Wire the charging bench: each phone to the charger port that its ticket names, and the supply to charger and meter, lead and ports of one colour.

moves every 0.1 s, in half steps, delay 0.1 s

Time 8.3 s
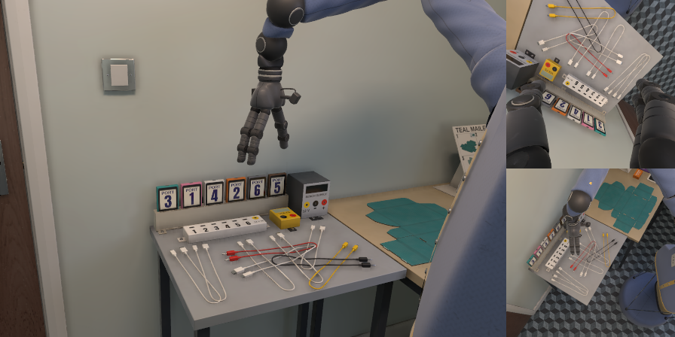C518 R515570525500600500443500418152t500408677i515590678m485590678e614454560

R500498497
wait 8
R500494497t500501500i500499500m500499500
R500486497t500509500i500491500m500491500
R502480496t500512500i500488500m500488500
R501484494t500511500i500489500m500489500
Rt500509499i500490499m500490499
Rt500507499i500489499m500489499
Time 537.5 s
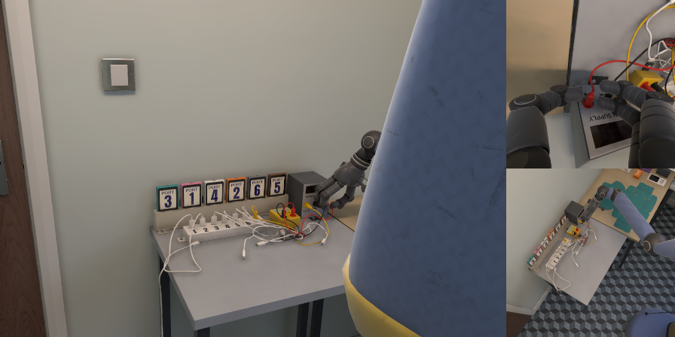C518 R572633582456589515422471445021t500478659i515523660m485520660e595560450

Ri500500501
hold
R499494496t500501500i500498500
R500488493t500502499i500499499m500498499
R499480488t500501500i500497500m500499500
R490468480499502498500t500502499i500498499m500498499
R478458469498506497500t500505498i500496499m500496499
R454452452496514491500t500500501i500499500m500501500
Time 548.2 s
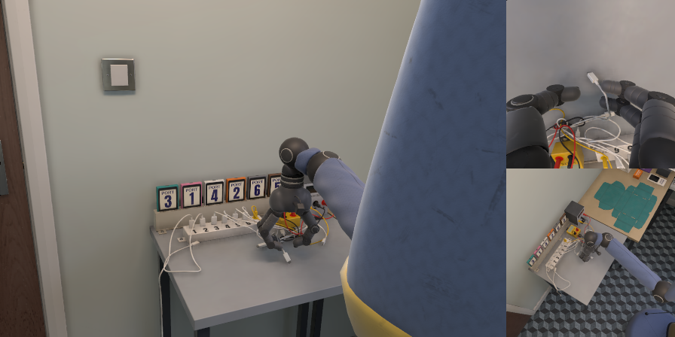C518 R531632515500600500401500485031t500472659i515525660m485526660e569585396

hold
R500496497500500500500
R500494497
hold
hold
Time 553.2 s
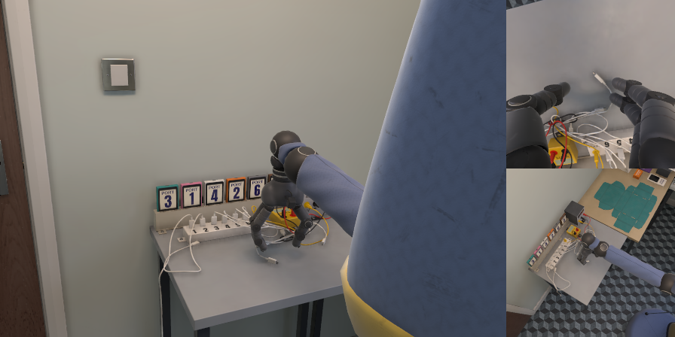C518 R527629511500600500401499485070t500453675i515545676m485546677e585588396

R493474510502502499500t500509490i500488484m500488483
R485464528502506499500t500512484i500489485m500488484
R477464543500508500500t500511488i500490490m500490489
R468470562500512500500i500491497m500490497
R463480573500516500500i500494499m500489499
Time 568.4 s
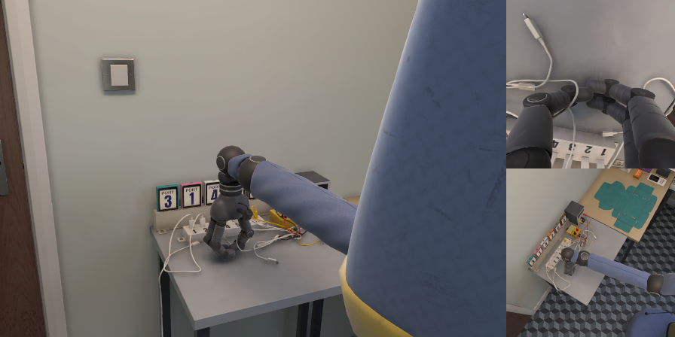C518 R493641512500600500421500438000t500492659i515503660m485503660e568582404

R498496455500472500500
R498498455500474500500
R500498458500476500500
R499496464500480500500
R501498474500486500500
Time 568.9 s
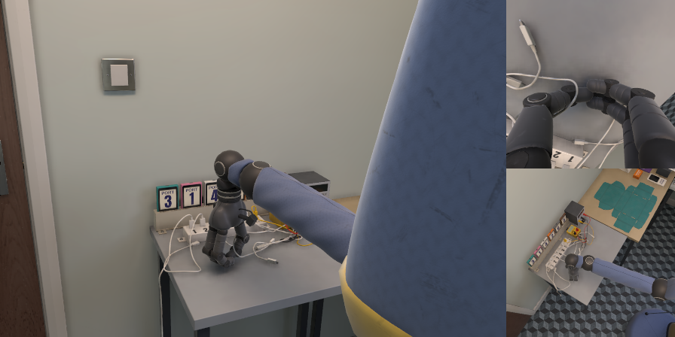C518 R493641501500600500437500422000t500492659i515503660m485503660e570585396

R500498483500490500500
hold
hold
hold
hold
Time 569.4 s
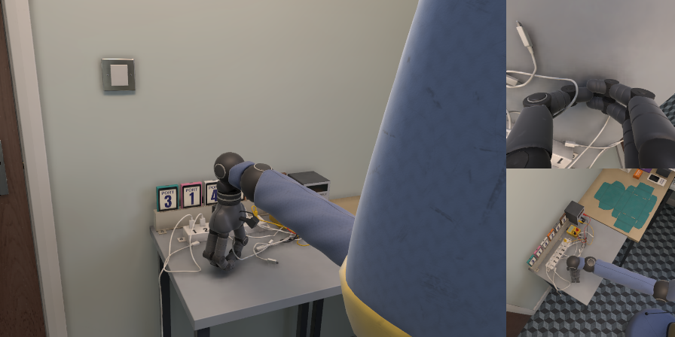C518 R493641499500600500441500419000t500492659i515503660m485503660e570586394

hold
hold
hold
hold
hold
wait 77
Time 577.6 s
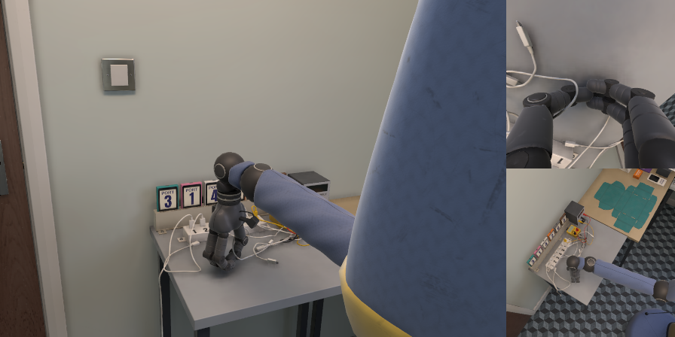C518 R493641499500600500441500419000t500492659i515503660m485503660e570586394

hold
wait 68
R506496505t500501498i500500498m500500499
R513496515t500488501i500514501m500514501
R518496522t500475502i500523501m500528502
R515496521i500527502m500525502
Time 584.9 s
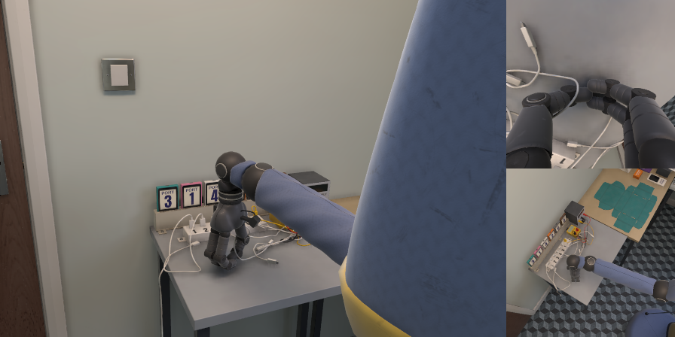C518 R495641502500600500441500419009t500482659i515513661m485514661e570585396

R514496520t500481501i500522501m500521501
R512496514
R509498506
R503496500502500499500
R500496497511500492500
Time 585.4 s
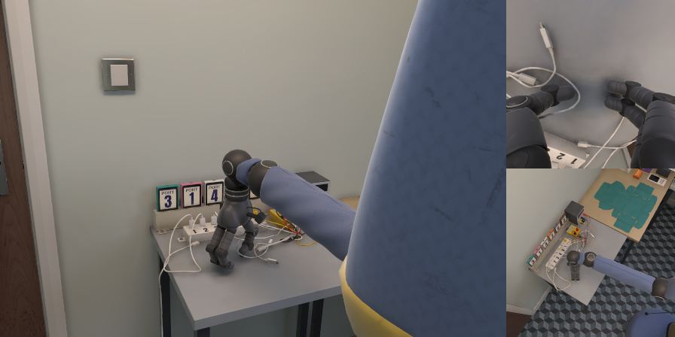C518 R498641506500600500441500420049t500463660i515535662m485535662e571585398

R499496496521500485500
R501494494524500483500
R499486496521500485500
R499476496513500491500
R498466497503500498500
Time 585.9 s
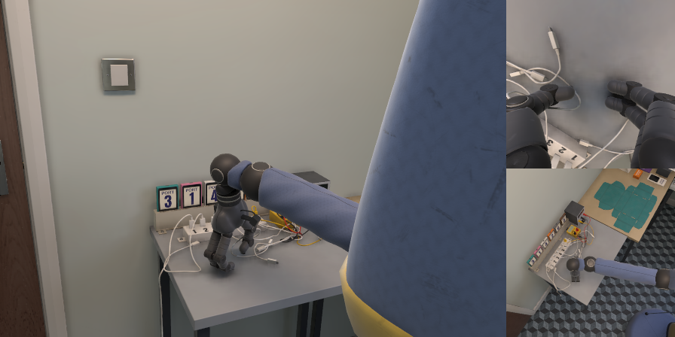C518 R498638506513598518442522422050t500463660i515535662m485535662e586585408

R499462498490500507500e467504482
R500462500480500514500
R504464495476500517500
R506468491477500516500
R506482491485500510500
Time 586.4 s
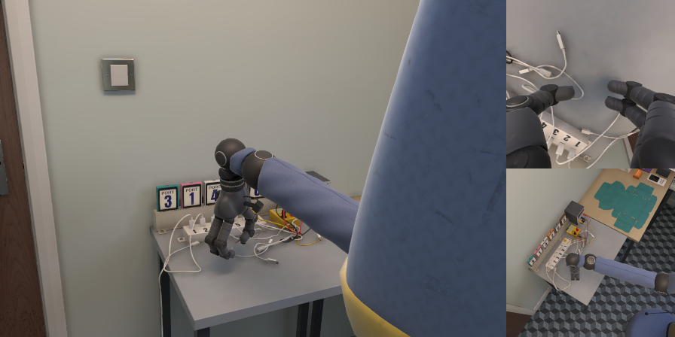C518 R498630505503600504441505420050t500463660i515535662m485535662e572585398

hold
hold
hold
R500496497500500500500
hold
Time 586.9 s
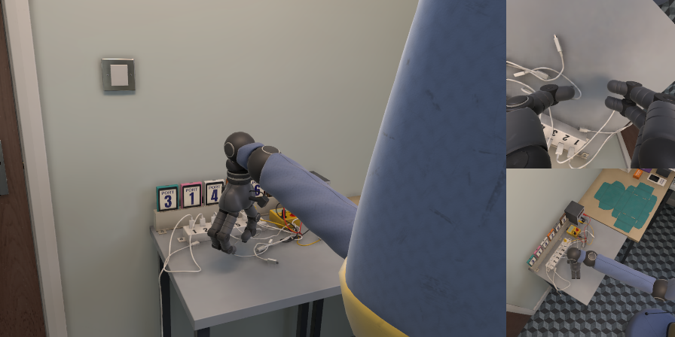C518 R499629504500600500441500419050t500463660i515535662m485535662e569585397

hold
hold
R500498500500492500500t500509498i500492498m500492498
R500498503500482500500t500512498i500488498m500488498
R500500507500468500500
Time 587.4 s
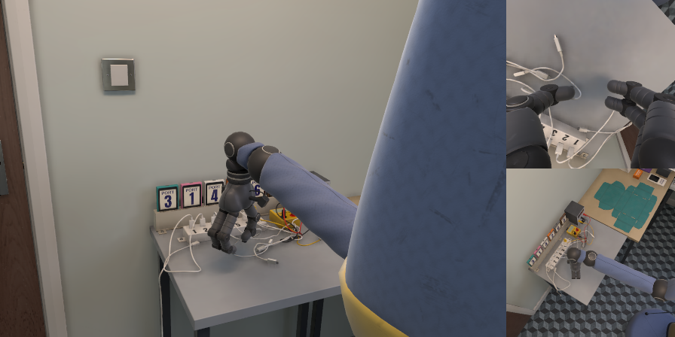C518 R499629505500600500444500417042t500467660i515532661m485532661e569585397

R501502512500454500500i500494499m500494499
R502502516500440500500t500503500i500495500m500495500
R498500518503432500500i500495500m500495500
R498502518503428500500
R500504517500430500500t500503500
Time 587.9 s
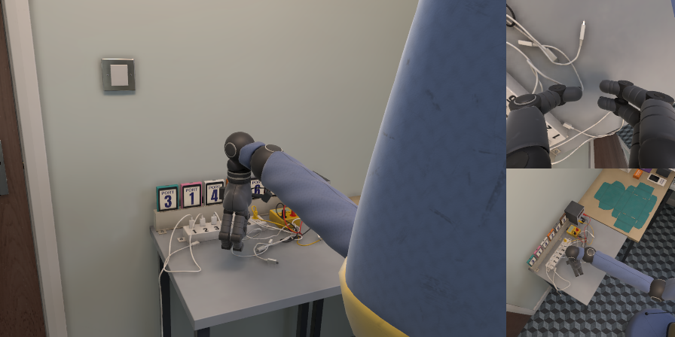C518 R498631509500600500490500401023t500476659i515521660m485521660e565583400

R502502516500438500500t500500499
R500500514500446500500t500502498i500498499m500498499
R501500509500460500500t500500499i500499500m500499500
R501498504500474500500t500502499i500498499m500498499
Rt500500501i500500501m500500501
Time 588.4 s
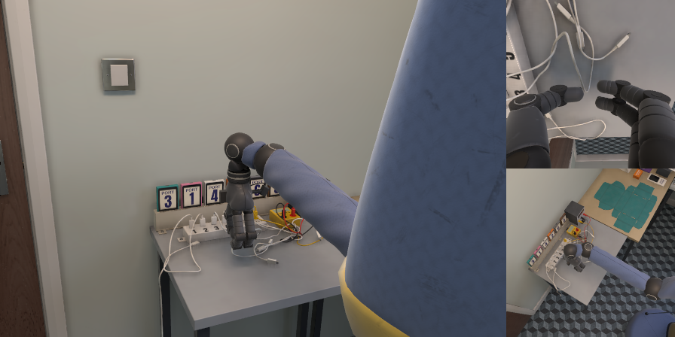C518 R499632513500600500537500407019t500478657i515519660m485519660e561580404

Rt500501501i500501500m500501500
R499496498501500502500
Ri500501500m500501500
R500496497500500500500
hold
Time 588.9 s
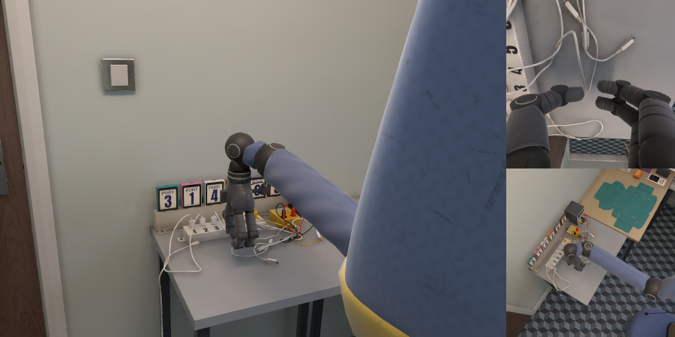C518 R499632513500600500540500408018t500479658i515519660m485519660e561580404

hold
hold
R500510500500496500500t500493500i500507500m500507500
R501524502500492500500
R501530502
R501528502t500498500
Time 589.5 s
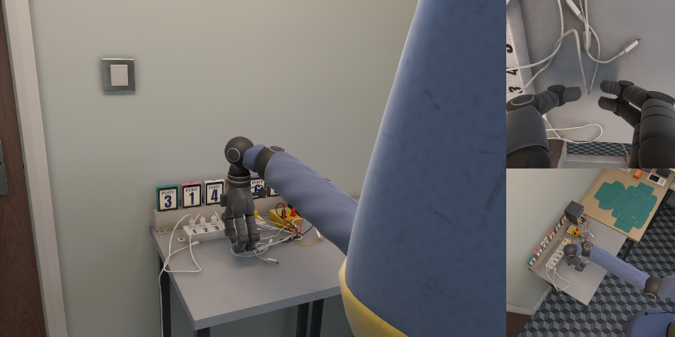C518 R499636514500600500543500410031t500472658i515525660m485525660e563580406

R501526502
R502522503
R500518500
R500512497
R500506497
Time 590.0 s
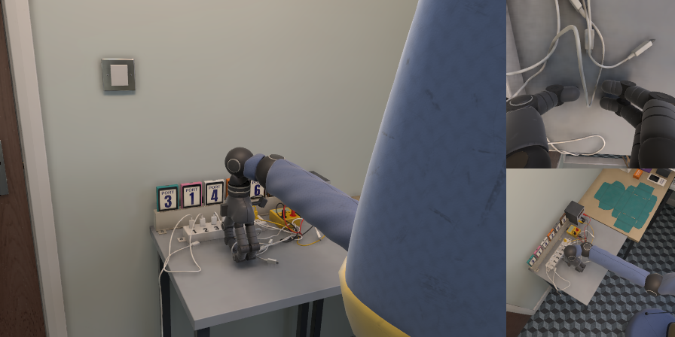C518 R499643515500600500543500410032t500472658i515526660m485526660e566580408

hold
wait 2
Rt500507500i500495500m500495500
R500494497
R499494496503500500500
Rt500503500i500495500m500495500
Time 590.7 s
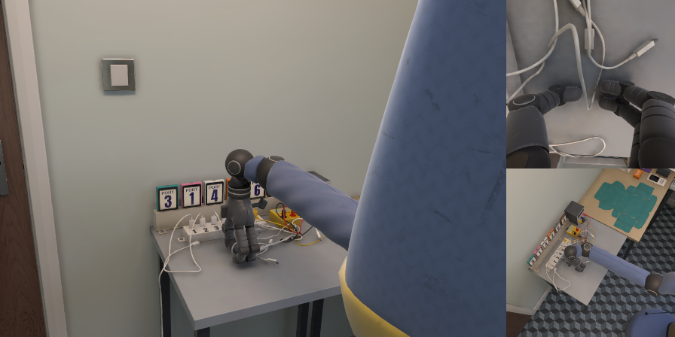C518 R499643515500600500543500410021t500478658i515522660m485522660e567581407

Ri500495500m500495500
Rt500502500m500495500
Rt500503500i500495500m500495500
Rt500504500i500495500m500495500
Rt500504500i500495500m500495500
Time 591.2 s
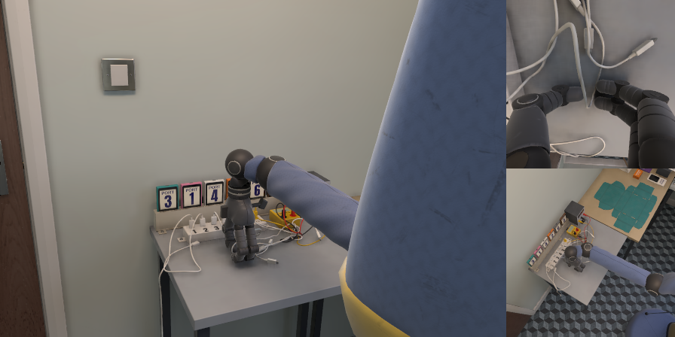C518 R499643515500600501543501410013t500481659i515516660m485516660e567581407

Rt500504500i500495500m500495500
Rt500504500i500495500m500495500
Rt500504500i500495500m500495500
Rt500504500i500495500m500495500
R499498498t500504500i500495500m500495500
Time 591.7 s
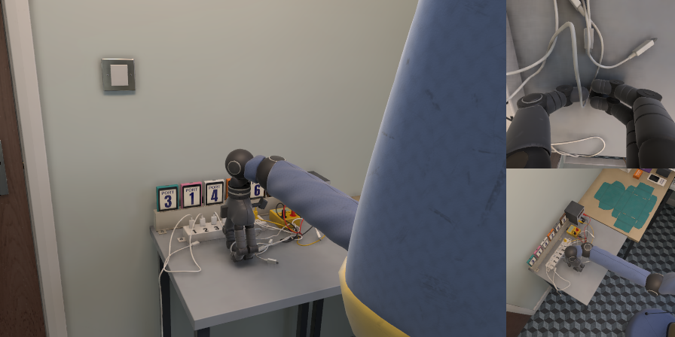C518 R499643515500600501543501410000t500487659i515509660m485509660e567581407

Rt500505500i500495500m500495500
R502498499t500505500
Rt500505499i500497500
Rt500501499i500499500m500498499
Rt500503497i500498499m500496498
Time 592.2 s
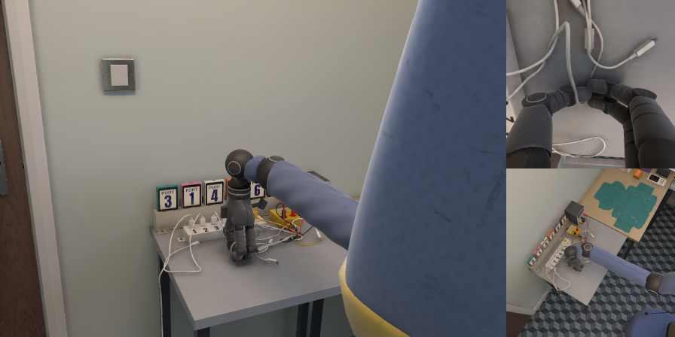C518 R499643515500600501543501410000t500490660i515505660m485506661e567581407

Rt500505496i500496498m500495497
Rt500507495i500495497m500494496
Rm500494496
R498496497t500507496
R495494493500498500500
R492492486499492498500
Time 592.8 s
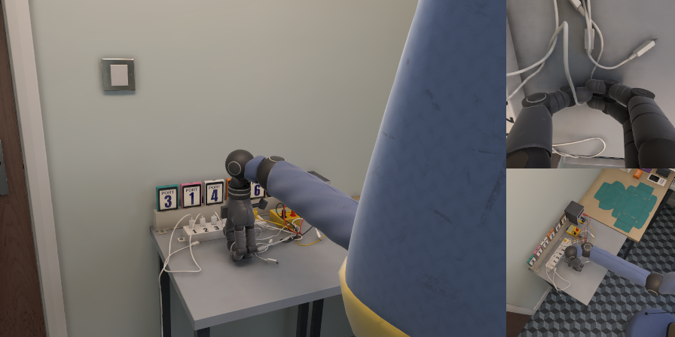C518 R499643515500600501543501410000t500491659i515502659m485505660e567581407

R489492481499486498500
R484492474498480501500
R482492468498474501500
R483494466500472500500
R484494464500472500500
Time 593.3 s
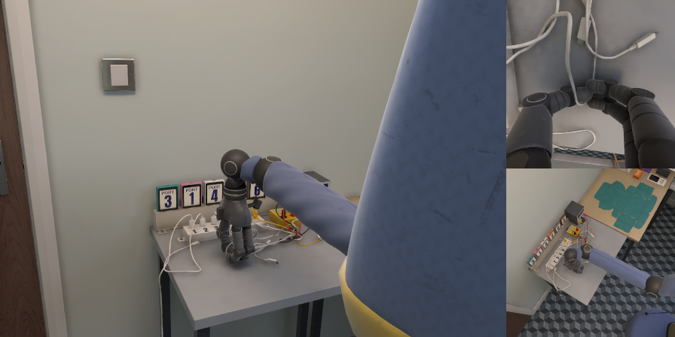C518 R495642509500600500558500419000t500491659i515502659m485505661e564581404

R486496463500474500500
R487496460500476500500
R492496461500480500500
R492496461500482500500
R492496461500484500500
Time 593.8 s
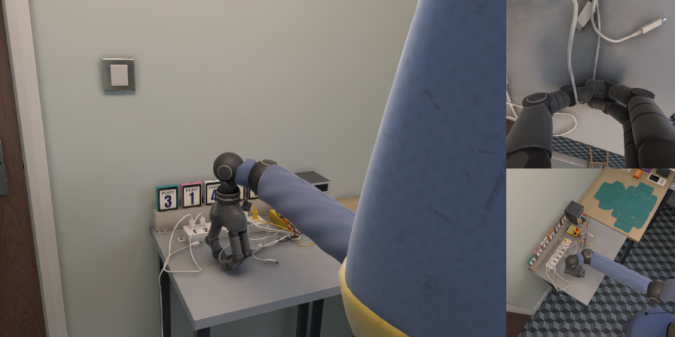C518 R492642500500600500574500433000t500491659i515502659m485505661e562583397

R493498466500486500500
R496498473499490498500
R496496481499494498500
R498496487498496501500
hold
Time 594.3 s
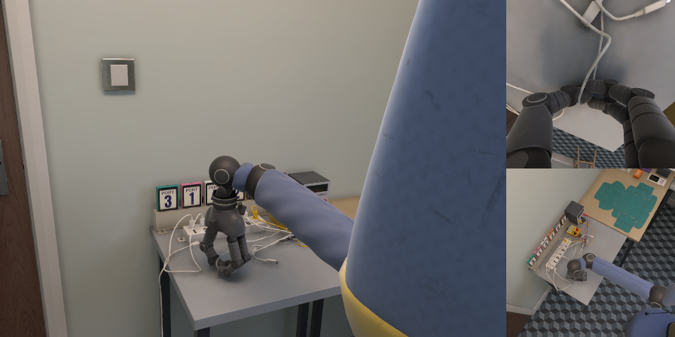C518 R491642493500600500581500441000t500491659i515502659m485505661e560584392

R500496497500500500500
hold
hold
hold
R500498493
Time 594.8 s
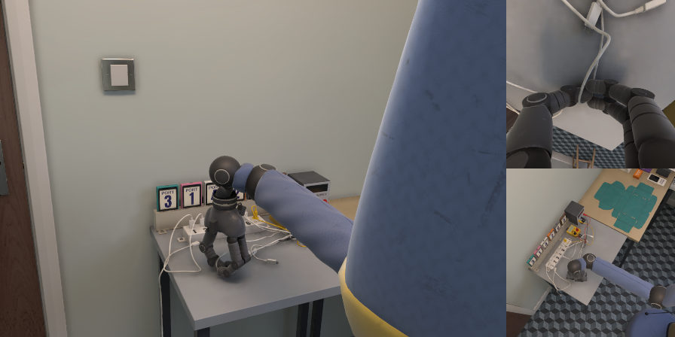C518 R491642493500600500581500441000t500491659i515502659m485505661e560584392

R498498487500498500500
R498496480500494500500
R497496472500492500500
R496498463500492500500
R495498459500492500500
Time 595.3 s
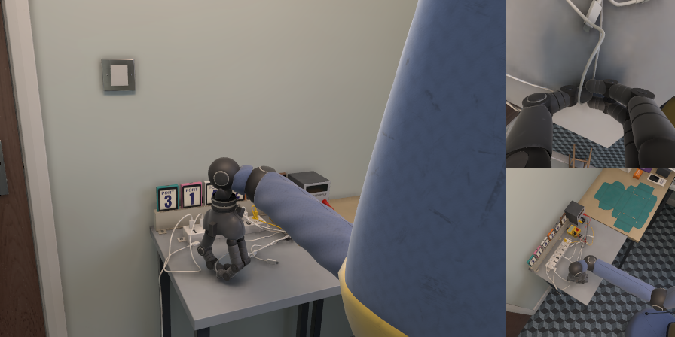C518 R490642488500600500583500445000t500491659i515502659m485505661e559585387

R496496456500492500500
R497496458502490499500
R497496461502490499500
R497500465500492500500
R498498477
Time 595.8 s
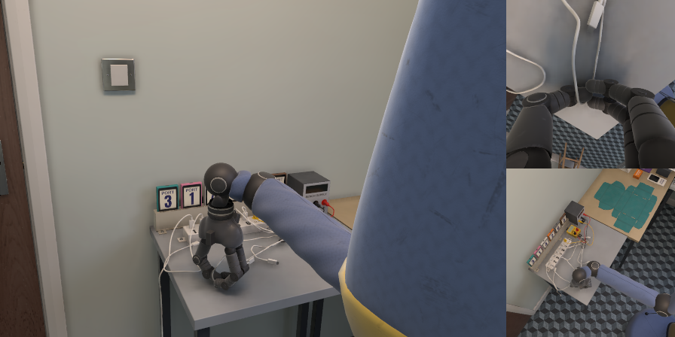C518 R489642478500600500587500451000t500491659i515502659m485505661e560587379

R500496486498498501500
R499496491
R498498494
hold
hold
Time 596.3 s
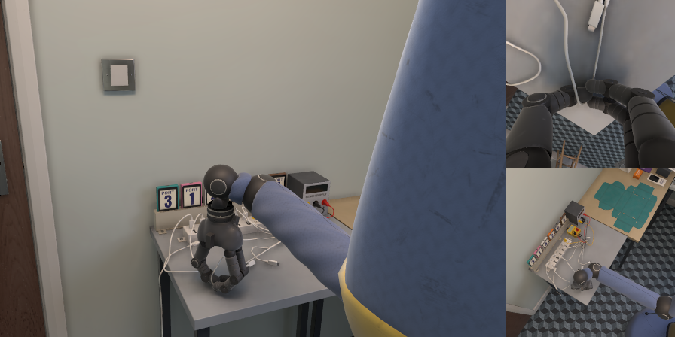C518 R489642476500600500588500452000t500491659i515502659m485505661e559587377

hold
hold
hold
hold
hold
Re513502508
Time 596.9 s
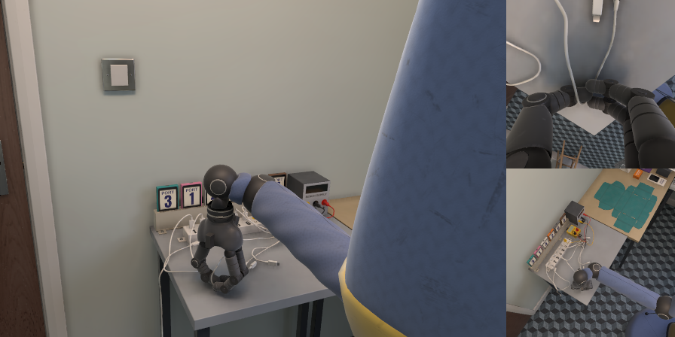C518 R489642476500600500588500452000t500491659i515502659m485505661e559587377

hold
Re523506508
hold
R502498496
R500496493503500500500
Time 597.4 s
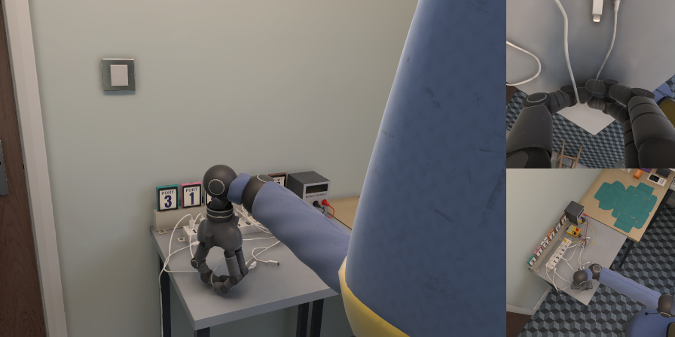C518 R489642476500600499588500452000t500491659i515502659m485505661e562587377

R498496484
R497496478
R495496476
R497498475
R498498480t500501497i500503500m500499498e506504491
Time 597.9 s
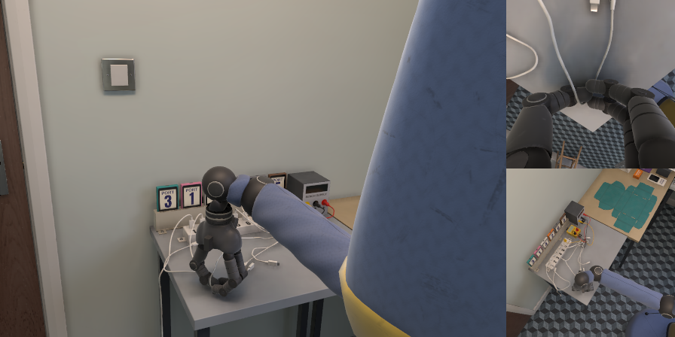C518 R488641472500600501588500452000t500491659i515502659m485505661e564588373

R500498486t500488501i500517503m500514501e509504496
R502496496t500476502i500528503m500526501e507502503
R505496507t500473503i500523502m500524501e501500509
R506498515t500476502i500521501m500520501e499498516
R506498518t500490500e497496520
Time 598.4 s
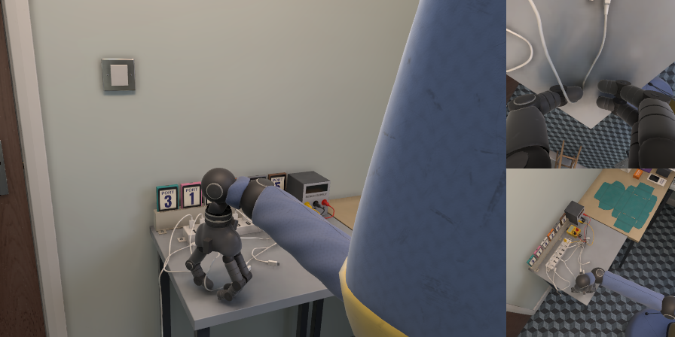C518 R489642471500600500588500452041t500465661i515528661m485529661e565589373

R500496514t500498499e500496520
R496496512i500503500e502498520
R493498510m500501500e501498519
R491498509500500500500e498498518
R492494506e496496515
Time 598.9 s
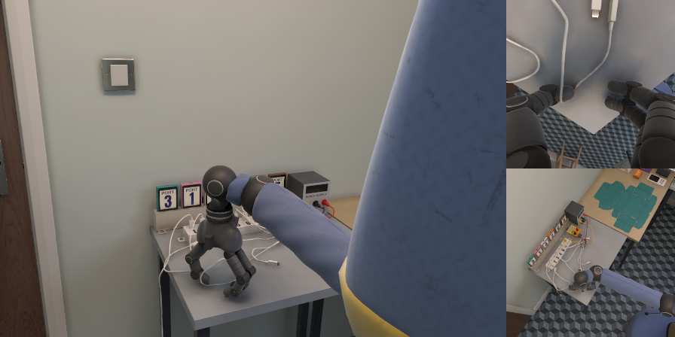C518 R488642475500600500588500452050t500463660i515535662m485535662e565588377

R493490505e494496512
R492482503e489496508
R493476500e485496503
R496464501e480494500
R500456503e482494498
